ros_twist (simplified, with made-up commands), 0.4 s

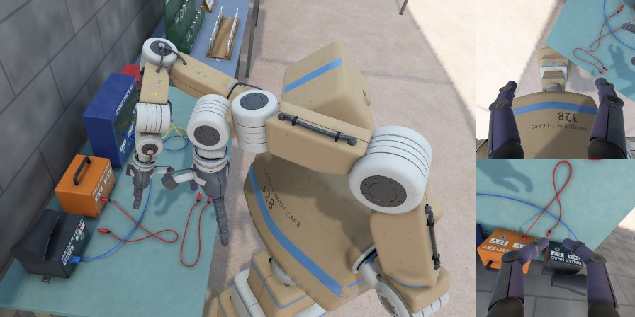R 376 -320 202, 23 -8 -97, 32 95 0, 23, tips 0 -20 146, 0 19 147. L 283 -28 452, 0 0 -100, 0 -100 0, 126, tips 0 75 146, 0 -74 147. Base. Camera 471 352 1037, -38 -59 -71, -88 47 8

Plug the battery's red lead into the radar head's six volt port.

right_twist: {linear: {x: -0.002, y: -0.003, z: 0.000}, angular: {x: 0.00, y: 0.00, z: 0.00}}
right_gripper: {position: 0.023}
right_thumb: {thumb_x: 0.000, thumb_y: 0.000, thumb_z: 0.000}
right_index: {index_x: 0.000, index_y: 0.000, index_z: 0.000}
left_twist: {linear: {x: -0.003, y: -0.004, z: 0.001}, angular: {x: 0.00, y: 0.00, z: 0.00}}
left_gripper: {position: 0.126}
left_thumb: {thumb_x: 0.000, thumb_y: 0.000, thumb_z: 0.000}
left_index: {index_x: 0.000, index_y: 0.000, index_z: 0.000}
cmd_vel: {linear: {x: -0.065, y: -0.066}, angular: {z: -0.478}}
